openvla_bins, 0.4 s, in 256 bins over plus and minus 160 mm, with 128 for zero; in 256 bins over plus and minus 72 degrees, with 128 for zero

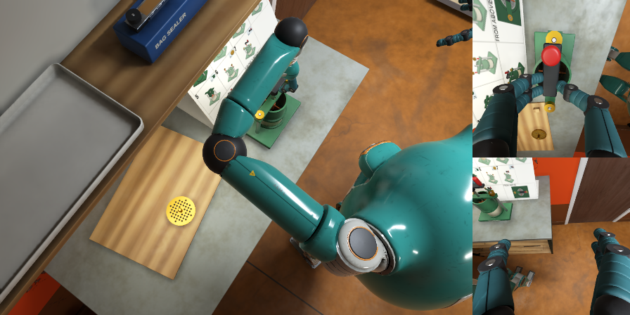R 573 -354 877, -58 -16 80, 56 -79 25, 126, tips 0 -75 146, 12 74 147, -12 74 147. L 117 -205 958, -1 27 96, 83 54 -14, 17, tips 0 16 144, 12 -18 147, -12 -19 146. Base. Camera 1048, -1 -30 -95

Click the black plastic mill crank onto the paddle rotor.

128 128 128 128 128 128 255 128 128 128 128 128 128 128 128 128 128 129 131 128 128 128 5 128 128 128 128 128 128 128 128 128 128 128 128
